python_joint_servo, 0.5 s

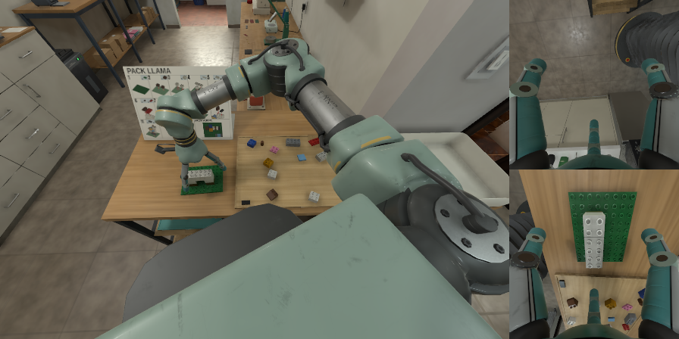R joints 93 13 -107 96 -114 87 -72, 475 -11 936, 0 0 -100, 62 -78 0, 142, tips 0 -83 147, 71 41 147, -71 41 147. L joints 17 110 1 121 -103 117 -99, 291 449 1166, 0 0 -100, 0 -100 0, 142, tips 0 82 147, 71 -41 147, -71 -41 147. Torso joints 416. Base. Head -27 56. Camera 88 -29 1439, 50 -25 -83, -45 -89 0
right.servo_j([1.629, 0.233, -1.868, 1.669, -1.988, 1.520, -1.261])
right.gripper.move(0.142)
right.move_thumb(0.000, -0.083, 0.147)
right.move_index(0.071, 0.041, 0.147)
right.move_middle(-0.071, 0.041, 0.147)
left.servo_j([0.290, 1.915, 0.015, 2.117, -1.804, 2.037, -1.733])
left.gripper.move(0.142)
left.move_thumb(0.000, 0.082, 0.147)
left.move_index(0.071, -0.041, 0.147)
left.move_middle(-0.071, -0.041, 0.147)
torso.move(0.416)
base.move(0.000, 0.000, 0.000)
head.move(-0.468, 0.978)

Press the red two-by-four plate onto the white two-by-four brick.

right.servo_j([1.667, 0.343, -1.855, 1.760, -1.987, 1.551, -1.147])
right.gripper.move(0.110)
right.move_thumb(0.000, -0.064, 0.147)
right.move_index(0.053, 0.031, 0.147)
right.move_middle(-0.053, 0.031, 0.147)
left.servo_j([0.288, 1.915, 0.018, 2.119, -1.804, 2.036, -1.731])
